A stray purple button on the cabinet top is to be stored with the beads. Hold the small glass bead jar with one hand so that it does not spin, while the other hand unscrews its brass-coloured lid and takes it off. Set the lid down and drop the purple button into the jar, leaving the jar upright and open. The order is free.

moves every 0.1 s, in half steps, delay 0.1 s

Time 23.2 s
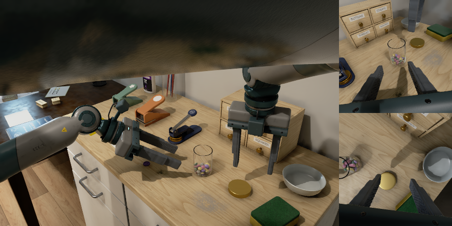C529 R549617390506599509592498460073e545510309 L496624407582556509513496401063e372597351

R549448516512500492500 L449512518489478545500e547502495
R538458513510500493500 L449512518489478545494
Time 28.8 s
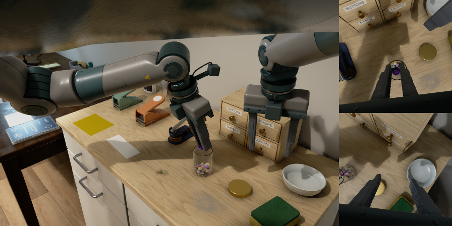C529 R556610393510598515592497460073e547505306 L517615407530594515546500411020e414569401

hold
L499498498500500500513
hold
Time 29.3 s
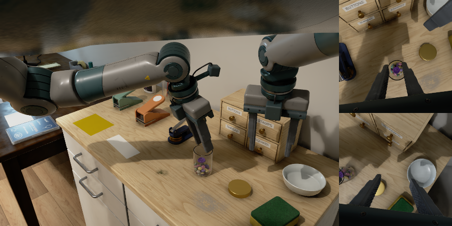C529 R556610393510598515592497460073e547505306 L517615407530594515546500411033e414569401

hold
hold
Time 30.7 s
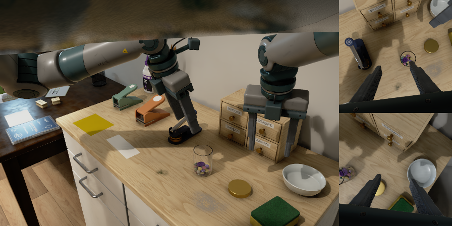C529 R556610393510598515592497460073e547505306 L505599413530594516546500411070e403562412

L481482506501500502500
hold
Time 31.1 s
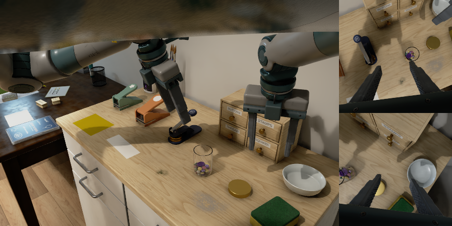C529 R556610393510598515592497460073e547505306 L500595415530594516546500411070e400560415

hold
hold
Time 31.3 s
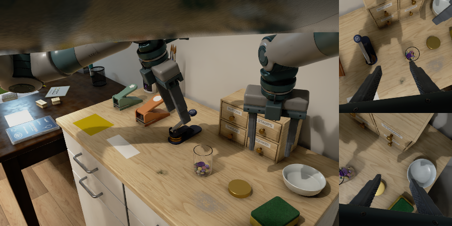C529 R556610393510598515592497460073e547505306 L500595415530594516546500411070e400560415

hold
hold
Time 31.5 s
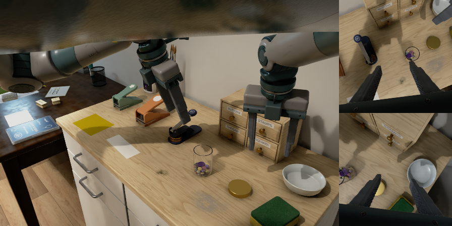C529 R556610393510598515592497460073e547505306 L500595415530594516546500411070e400560415

hold
hold
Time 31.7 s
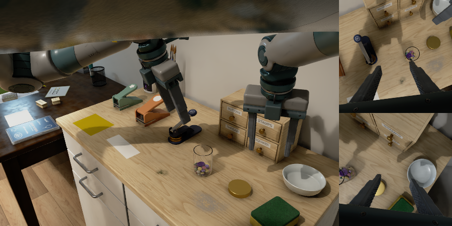C529 R556610393510598515592497460073e547505306 L500595415530594516546500411070e400560415

hold
hold
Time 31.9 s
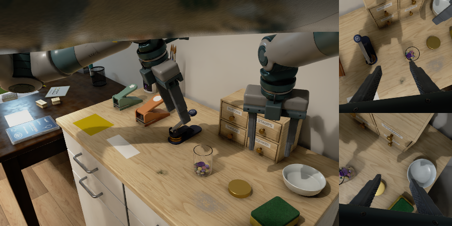C529 R556610393510598515592497460073e547505306 L500595415530594516546500411070e400560415

hold
hold
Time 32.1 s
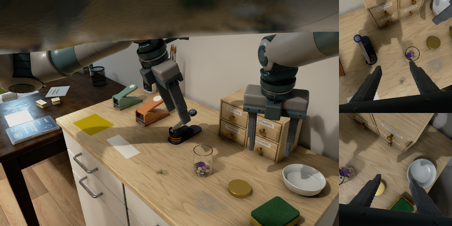C529 R556610393510598515592497460073e547505306 L500595415530594516546500411070e400560415

done
